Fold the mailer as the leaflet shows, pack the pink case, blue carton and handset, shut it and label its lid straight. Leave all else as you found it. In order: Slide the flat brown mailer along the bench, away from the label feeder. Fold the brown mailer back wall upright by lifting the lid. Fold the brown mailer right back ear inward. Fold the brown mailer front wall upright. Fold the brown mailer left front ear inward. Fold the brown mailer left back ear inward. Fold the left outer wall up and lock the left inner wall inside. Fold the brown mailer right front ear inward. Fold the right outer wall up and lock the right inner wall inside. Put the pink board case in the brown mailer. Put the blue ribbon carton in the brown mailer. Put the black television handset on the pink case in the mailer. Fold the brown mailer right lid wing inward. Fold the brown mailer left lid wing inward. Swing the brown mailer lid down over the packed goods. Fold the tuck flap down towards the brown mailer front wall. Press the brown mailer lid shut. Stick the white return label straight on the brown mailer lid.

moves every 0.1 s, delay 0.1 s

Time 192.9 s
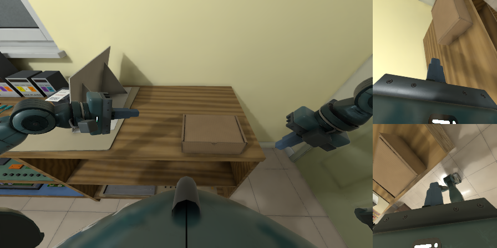C545 R568583307473595516582531452000e632540241 L456568331571542556467591474000e366561247 E500545

B511536498
B511535498
B510533499
B510532499
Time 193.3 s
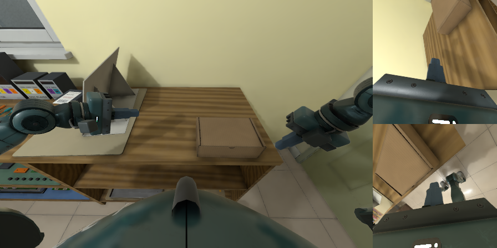C545 R568583307473595516582531452000e630540242 L456568331571542556467591474000e365561248 E500545

B509529498
B508525498
B506521499
B505518500
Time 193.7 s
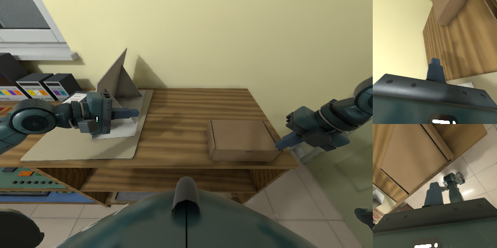C545 R568583307473595516582531452000e631540242 L456568331571542556467591474000e365561247 E500545

B504514500
B503509499
hold
hold
